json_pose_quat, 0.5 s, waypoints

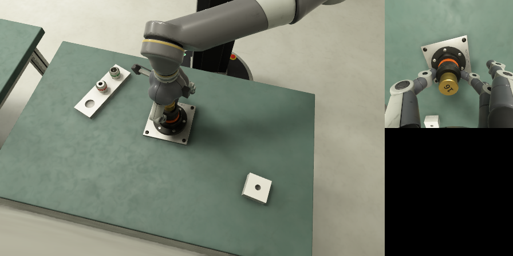R 576 -197 96, 0 0 -100, -89 46 0, 52, tips 0 -40 176, 30 94 177, 0 35 178, -30 94 177. Camera 934 -148 765, -40 3 -92, -2 100 5
{"arm": {"position": [0.576, -0.197, 0.096], "rotation": [0.001, 0.519, -0.855, 0.002], "gripper": 0.052, "thumb": [0.000, -0.040, 0.176], "index": [0.030, 0.094, 0.177], "middle": [0.000, 0.035, 0.178], "ring": [-0.030, 0.094, 0.177]}}

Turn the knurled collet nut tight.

{"arm": {"position": [0.576, -0.196, 0.095], "rotation": [0.002, 0.117, -0.993, 0.001], "gripper": 0.038, "thumb": [0.000, -0.026, 0.173], "middle": [0.000, 0.015, 0.173]}}
